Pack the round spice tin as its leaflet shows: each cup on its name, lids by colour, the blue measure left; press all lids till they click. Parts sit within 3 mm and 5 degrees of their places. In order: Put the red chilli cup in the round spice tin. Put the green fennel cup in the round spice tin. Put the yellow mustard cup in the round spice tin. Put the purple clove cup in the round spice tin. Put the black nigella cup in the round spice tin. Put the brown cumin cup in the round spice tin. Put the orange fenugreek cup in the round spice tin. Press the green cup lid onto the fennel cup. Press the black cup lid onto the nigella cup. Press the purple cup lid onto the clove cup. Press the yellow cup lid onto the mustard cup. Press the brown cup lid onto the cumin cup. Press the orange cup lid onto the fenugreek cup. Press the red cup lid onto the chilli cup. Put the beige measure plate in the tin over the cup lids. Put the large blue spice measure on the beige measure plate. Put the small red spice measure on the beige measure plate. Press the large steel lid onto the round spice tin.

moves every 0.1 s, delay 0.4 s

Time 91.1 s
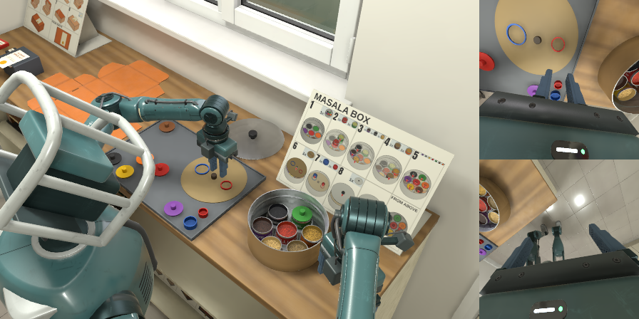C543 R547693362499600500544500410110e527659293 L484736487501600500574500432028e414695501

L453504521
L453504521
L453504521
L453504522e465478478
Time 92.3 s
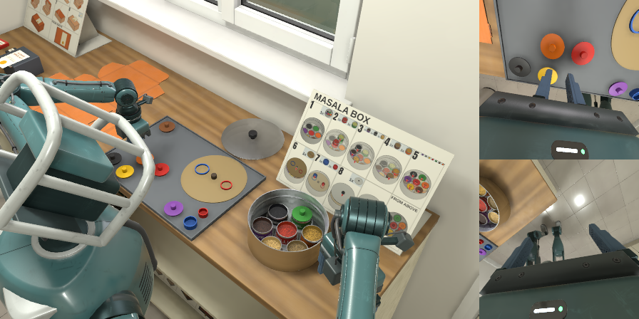C543 R547693362499600500544500410110e527659293 L421742515501600500573499432028e358667482

L482509508
L492504504
L498501501
hold
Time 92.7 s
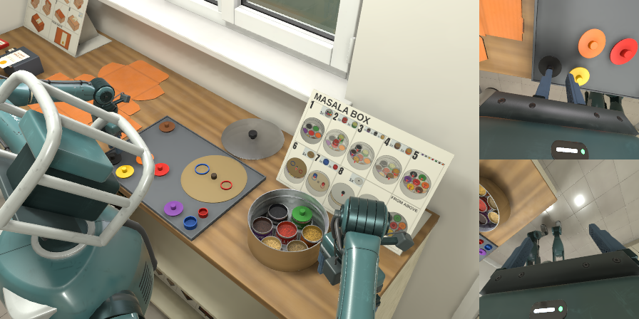C543 R547693362499600500544500410110e527659293 L403747522501600500573499432028e353663476

hold
L500509500
L500518500
L501519500
L501514499
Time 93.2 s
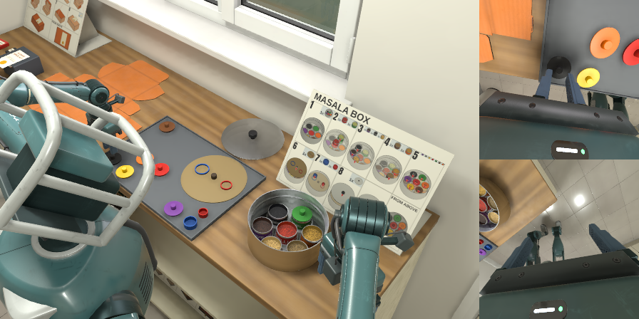C543 R547693362499600500544500410110e527659293 L400749524500600500573500432028e352663475

L500509499
L499505500
hold
hold
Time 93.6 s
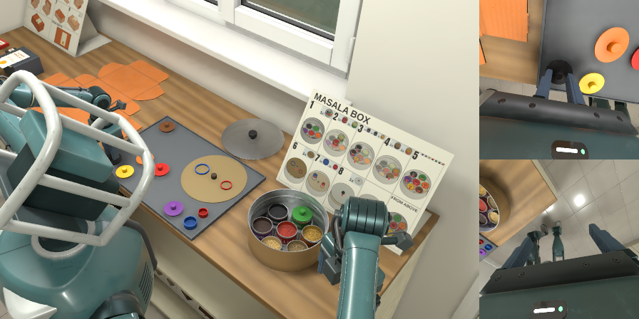C543 R547693363499600500544500410110e527659293 L400756524500600500573500432028e354665477

hold
L501500500500500500472
hold
L500500500
hold
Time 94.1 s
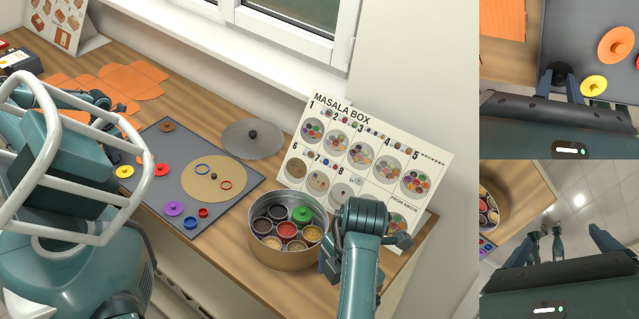C543 R547693362499600500544500410110e527659293 L400758524500600500573500432028e354665478

hold
hold
L502493499
L505480498
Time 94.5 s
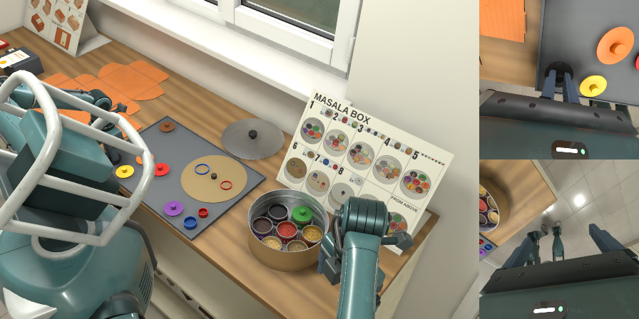C543 R547693362499600500544500410110e527659293 L400758524500600500573500432015e354665478

L513472494
L525470488e498501498
L536475483e504504505
L543483480
L546490478
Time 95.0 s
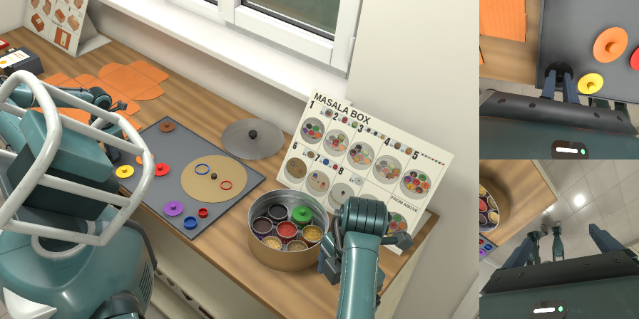C543 R547693363499600500544500410110e527659293 L401754524500600500573500432015e354664477

L547494477
L547495477
L547495478
L547496478
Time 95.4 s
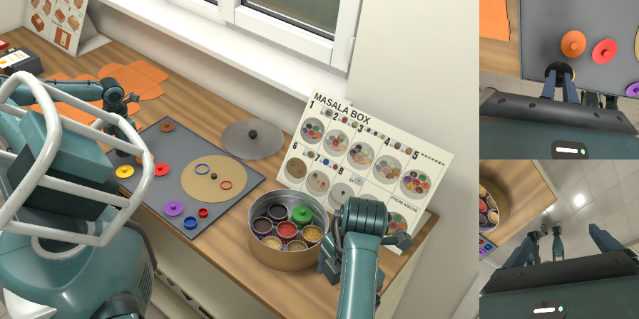C543 R547693362499600500544500410110e527659293 L415743517500600500574500432015e355665478

L548496477
L548496477
L547496478
L547495478
